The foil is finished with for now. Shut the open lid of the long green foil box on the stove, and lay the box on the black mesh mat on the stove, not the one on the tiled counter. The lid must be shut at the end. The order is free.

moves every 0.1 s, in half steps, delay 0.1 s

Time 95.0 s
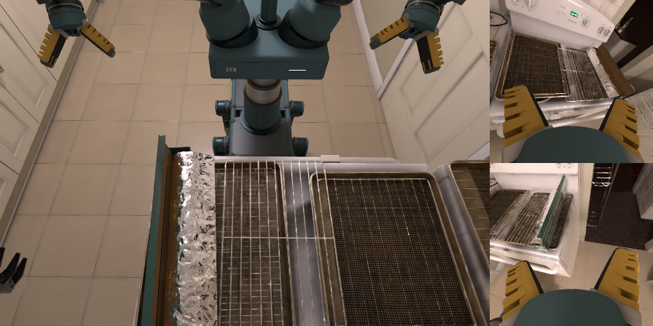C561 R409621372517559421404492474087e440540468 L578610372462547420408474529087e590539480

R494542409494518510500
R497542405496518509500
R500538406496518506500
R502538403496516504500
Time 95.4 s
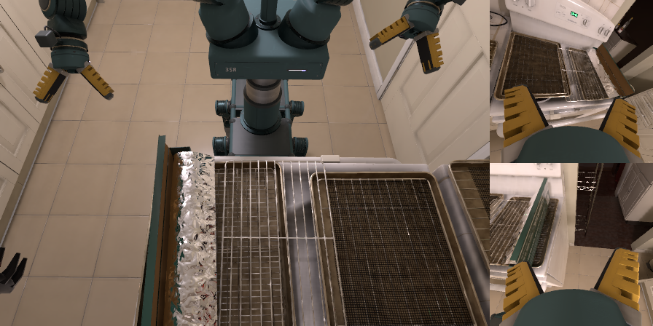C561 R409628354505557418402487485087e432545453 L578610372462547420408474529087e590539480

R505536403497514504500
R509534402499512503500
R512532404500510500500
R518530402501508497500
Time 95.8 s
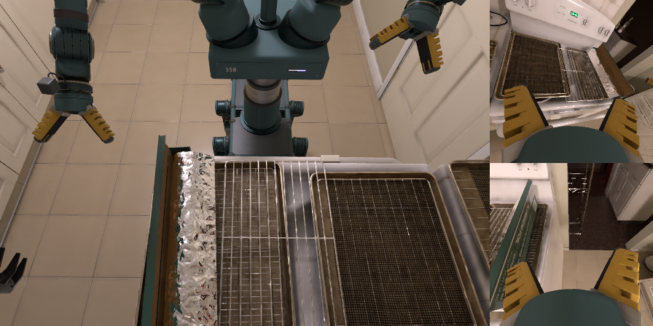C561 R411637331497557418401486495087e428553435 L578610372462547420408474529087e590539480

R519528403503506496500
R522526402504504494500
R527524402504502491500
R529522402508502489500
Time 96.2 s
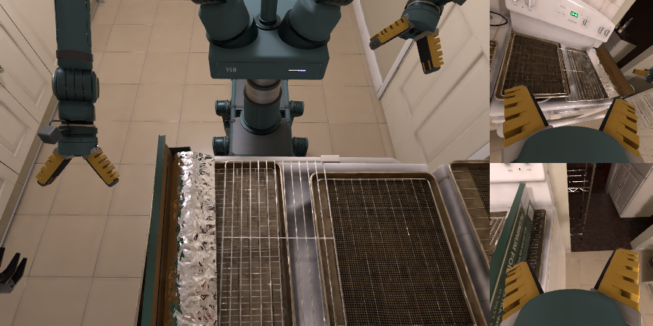C561 R417643309498560420400492496087e427564418 L578610372462547420408474529087e590539480

R529516416508500489500
R523512430506498490500
R516506452504498491500e478552473
R512502470e490534480
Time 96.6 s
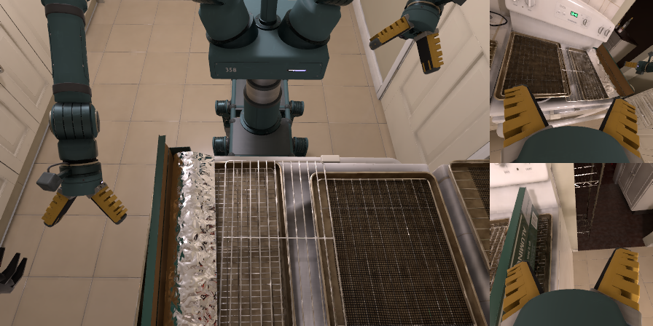C561 R422646296503564423400499495087e420579410 L578610372462547420408474529087e590539480

R509500482501500497500e497518490
Re497510495
hold
hold
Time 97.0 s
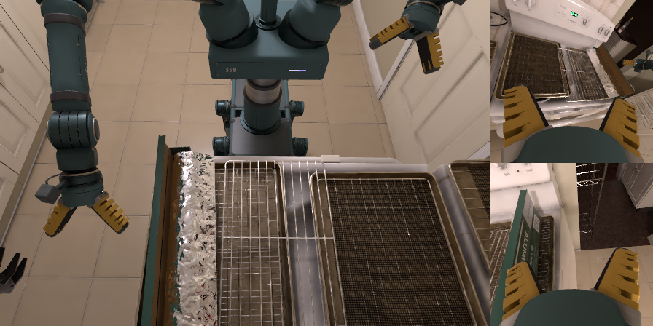C561 R423646294504564424400500495087e419581409 L578610372462547420408474529087e590539480

R506504499
R535530498502498499500
R569554499504498500500
R588548501504500500500
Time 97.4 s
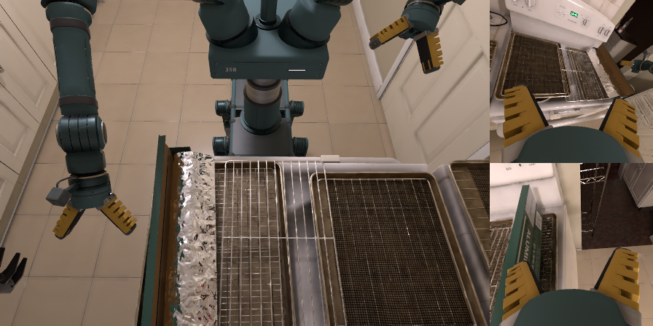C561 R433654294505566425400500494087e425580405 L578610372462547420408474529087e590539480

R589526502504500500500
R572522506504500500500
R549530504504500500500
R530536501505500502500
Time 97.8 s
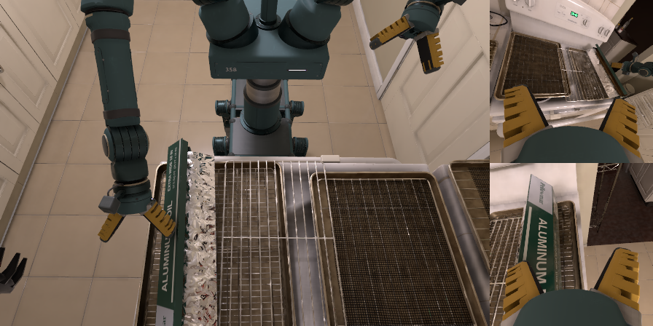C561 R447659295505568427400501494087e442575398 L578610372462547420408474529087e590539480

R513534500
R507524501503500501500
R507510501
R512496501502500499500
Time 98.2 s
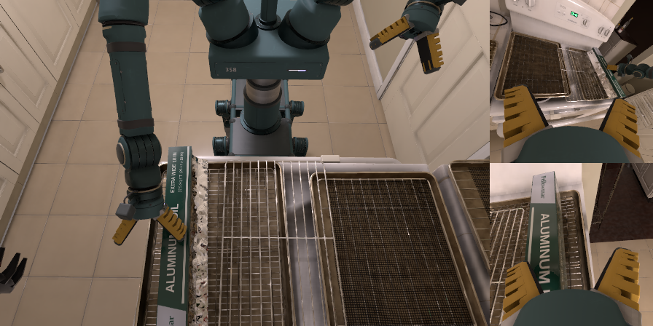C561 R449663295504569428400500494087e446576396 L578610372462547420408474529087e590539480

R523490502505500497500
R541494502507500496500
R551504503508500494500
R546520502507500492500
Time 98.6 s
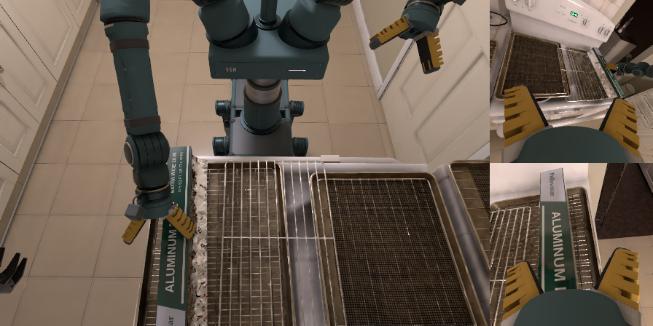C561 R457663296507573432400504494087e447576396 L578610372462547420408474529087e590539480

R525532501505500493500
R511528499
R502516499
R501506502
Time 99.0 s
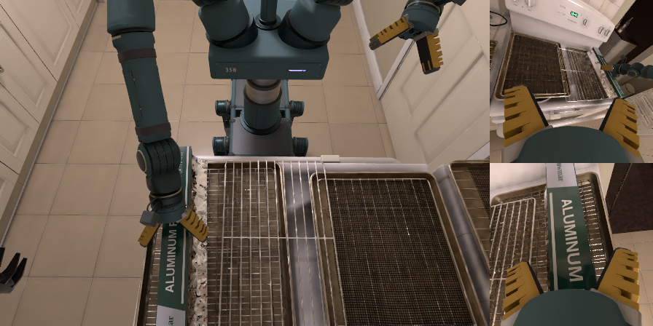C561 R460668296509574433400507494087e447579394 L578610372462547420408474529087e590539480

hold
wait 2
R500500500500500500468
hold
hold
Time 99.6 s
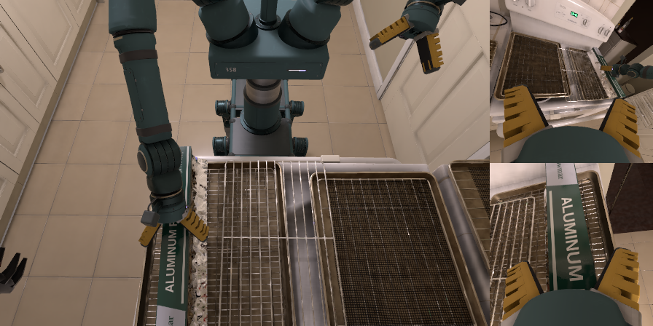C561 R460668296509574433400507494087e448579394 L578610372462547420408474529087e590539480

hold
hold
hold
R500492500
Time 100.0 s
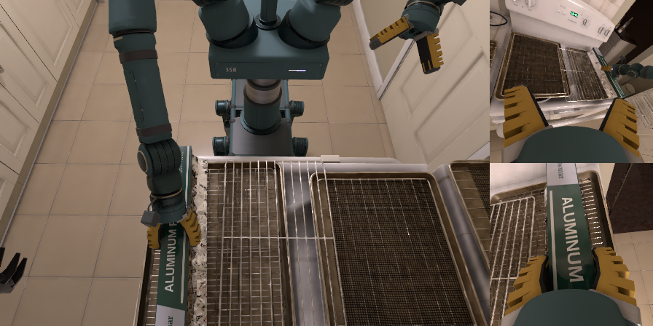C561 R460668296509574433400507494057e448579394 L578610372462547420408474529087e590539480

R500482500e498492505
R500466500e494486510
R500454500500500500490e488482515
R500454500
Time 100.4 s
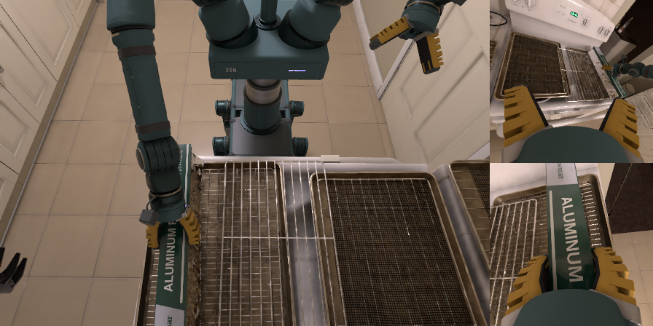C561 R460662296509574433400507494057e446576396 L578610372462547420408474529087e590539480

R500468500
R500482500
hold
hold
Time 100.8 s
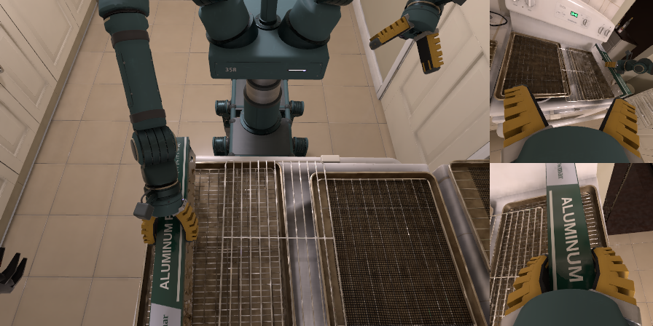C561 R460658296509574433400507494057e445575398 L578610372462547420408474529087e590539480

hold
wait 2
R525498501
R552498501500498500500
R580498500
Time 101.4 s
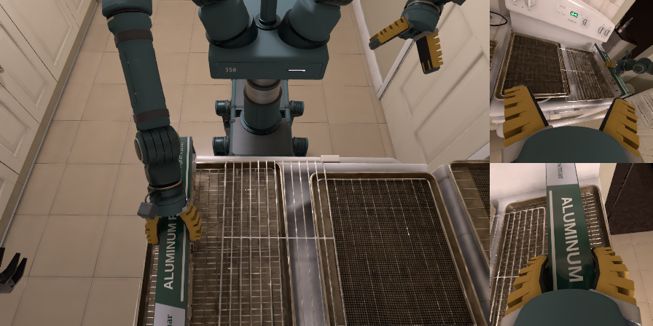C561 R465658296510574433400507494057e449574397 L578610372462547420408474529087e590539480

R597498501500496500500
R606496501500496500500
R604496502500496500500
R604498502
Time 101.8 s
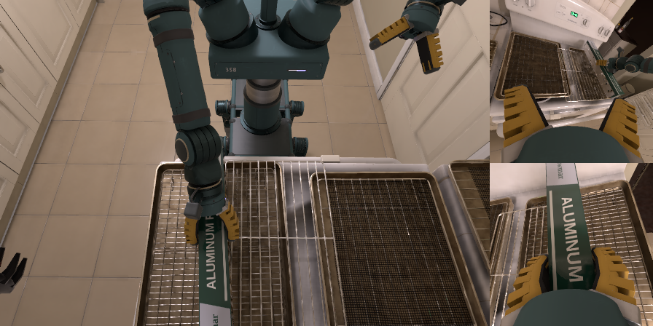C561 R487657296511574434401507491057e466572395 L578610372462547420408474529087e590539480

R603496500500496500500
R605496499
R601498501500496500500
R601498501500496500500
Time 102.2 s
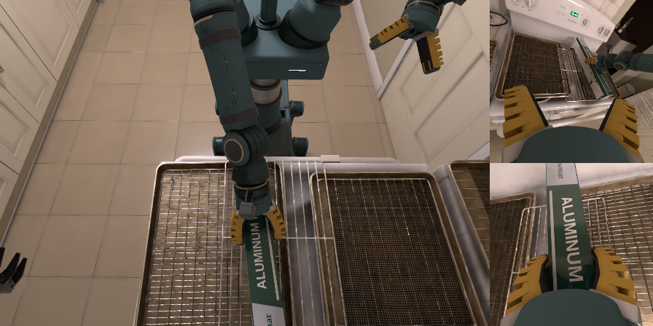C561 R513657296513574434401507488057e482573394 L578610372462547420408474529087e590539480

R601496501500496500500e568516502
R604496502500496500500e568518502
R604496502498496501500e558522500
R603496500498496501500e554528500
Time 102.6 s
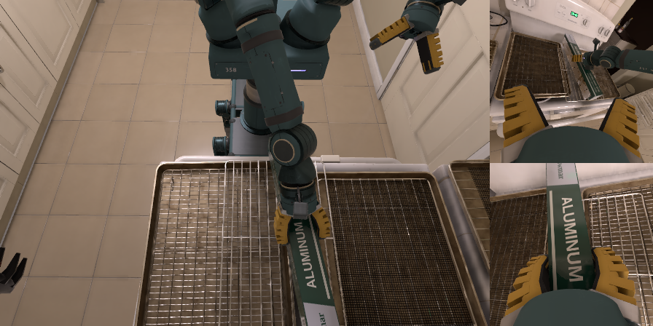C561 R536656296514574434401507486057e496577394 L578610372462547420408474529087e590539480

R598498500500496500500e553532498
R604496502499496498500e553536498
R604496502499496498500
R601498501500496500500
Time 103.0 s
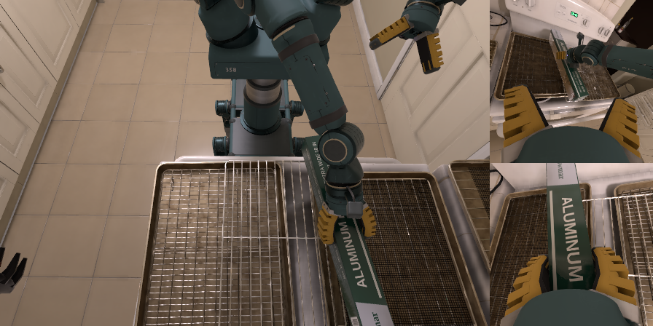C561 R559656296516574435402507483057e507586394 L578610372462547420408474529087e590540480

R598496500498496501500
R592500501497496499500
R578504499499496498500
R563510500
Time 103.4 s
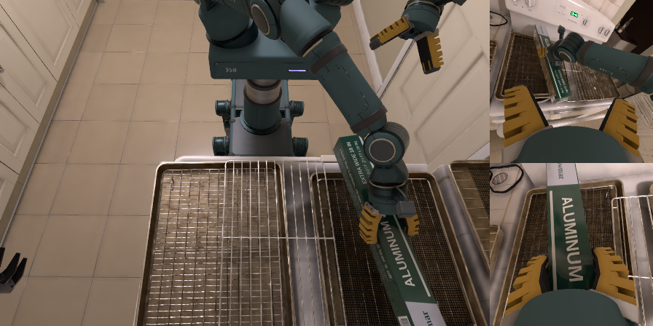C561 R578657296518574436402507481057e517600393 L578610372462547420408474529087e590540480

R549518500
R527530500
R506540499
R493540499
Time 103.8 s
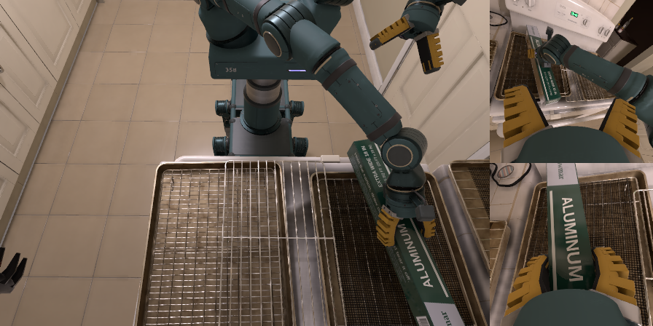C561 R582664296519574435402507481057e522611393 L578610372462547420408474529087e590540480

R491534500
R491520500
R491514500
hold
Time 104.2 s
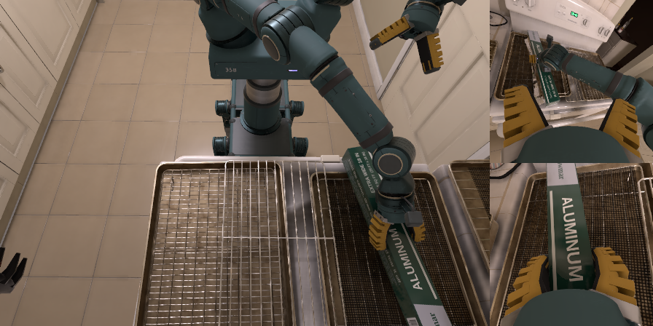C561 R581669296519574435402508480057e521612392 L578610372462547420408474529087e590540480

hold
hold
R500502500500500500526
hold
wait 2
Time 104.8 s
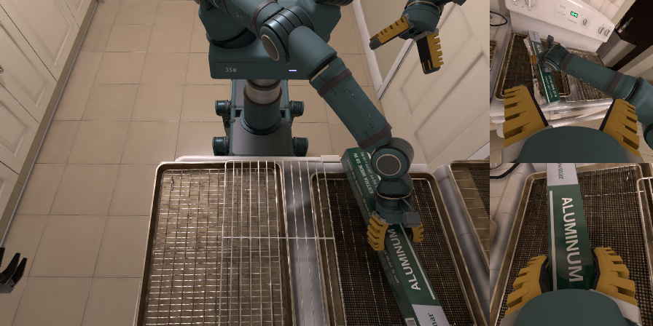C561 R580669296519574435402508481082e521612392 L578610372462547420408474529087e590540480

hold
hold
R500498500
R499478503496500502500
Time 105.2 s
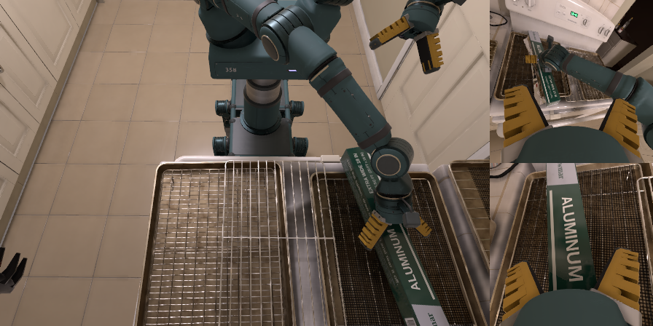C561 R580669296519574436402507481087e521611392 L578610372462547420408474529087e590540480

R497452508495500503500e503448514
R487428518494500501500e496412524
R471420528492500502500
R453424535490500503500
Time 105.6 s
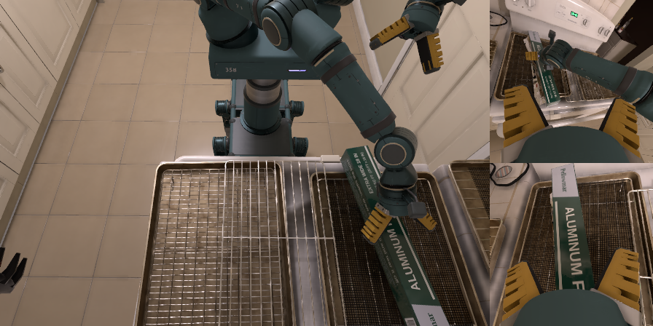C561 R578657299518572432402506480087e520594397 L578610372462547420408474529087e590540480

R441436543491500504500
R434444547491500504500
R434448547490502503500
R443456538492502502500
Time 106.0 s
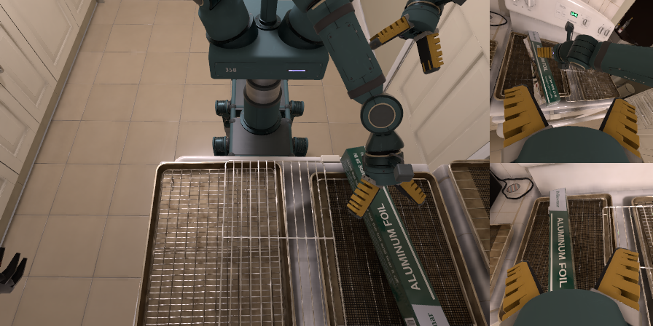C561 R565643308516566427402502480087e517571410 L578610372462547420408474529087e590540480

R462470526
R479488513499500503500
hold
hold
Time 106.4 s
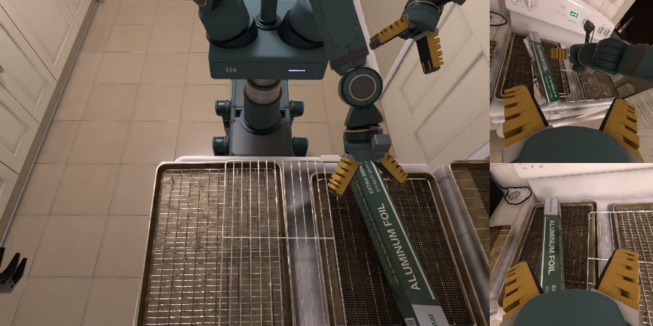C561 R557638313515564425402500480087e517565416 L578610372462547420408474529087e590540480

hold
R500500500
hold
hold
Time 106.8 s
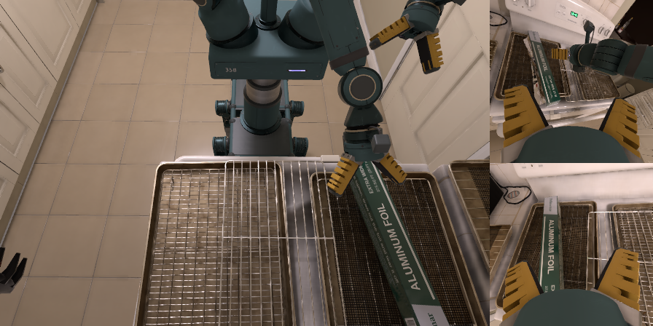C561 R558638313515564425402500480087e516565415 L578610372462547420408474529087e590540480

hold
hold
hold
hold
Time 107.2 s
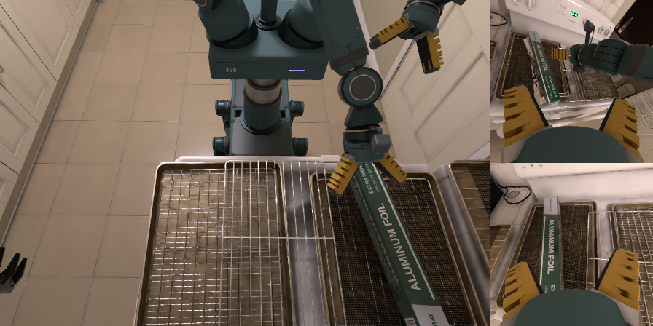C561 R558638313515564425402500480087e516565415 L578610372462547420408474529087e590540480

hold
hold
hold
hold
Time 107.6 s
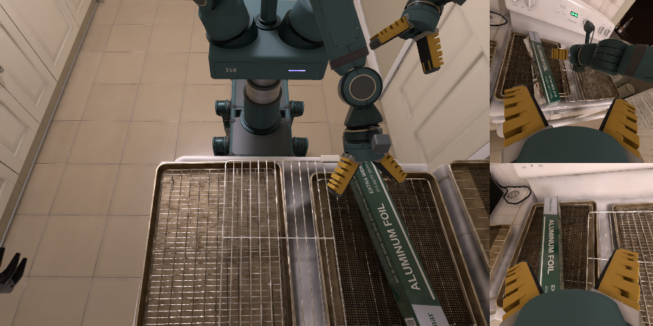C561 R558638313515564425402500480087e516565415 L578610372462547420408474529087e590540480

done
